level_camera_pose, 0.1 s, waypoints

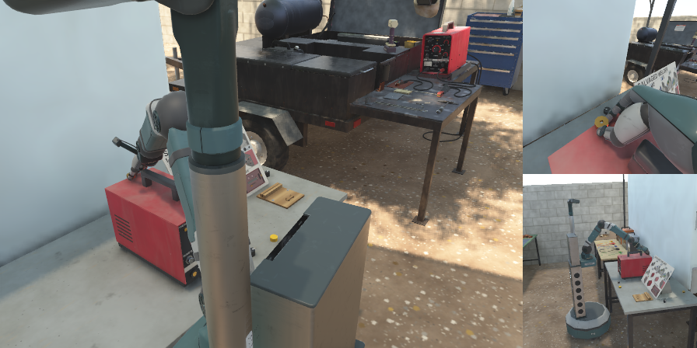R -414 575 1131, -58 81 10, 17 0 98, 6, tips 17 32 124, 15 61 125, 7 45 62. Base. Camera 816, -1 46 89, 100 2 0
R397644533442581510517500598006t500500500i500500500m500500500 B500500500

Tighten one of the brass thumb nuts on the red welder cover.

R396643533442581510517500599000t511537480i507466482
